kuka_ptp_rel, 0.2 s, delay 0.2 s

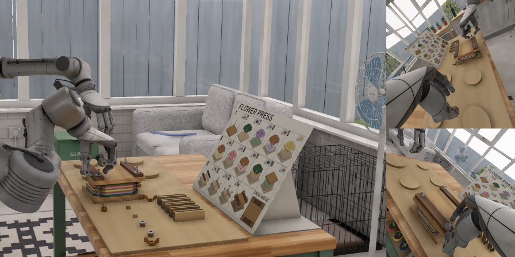R joints 47 36 -59 121 27 -84 60, 593 -54 90, 4 3 -100, 93 36 4, 16, tips 16 28 122, 17 73 124, 7 47 80, -11 44 71. L joints 44 67 -40 99 95 -61 -28, 657 317 121, 0 0 -100, -51 86 0, 34, tips 14 -26 134, 25 -75 135, 6 -76 135, -11 -76 131. Torso joints 738. Base. Camera 274 -1629 526, 34 92 -19, 94 -34 3

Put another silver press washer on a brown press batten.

R: PTP_REL {A1 -0.16, A2 4.34, A3 2.96, A4 1.12, A5 4.09, A6 2.51, A7 -3.43}
R: GRIP(15.2)
L: PTP_REL {A1 0.05, A2 -0.02, A3 -0.04, A4 0.08, A5 -0.09, A6 -0.01, A7 0.13}
L: GRIP(33.8)
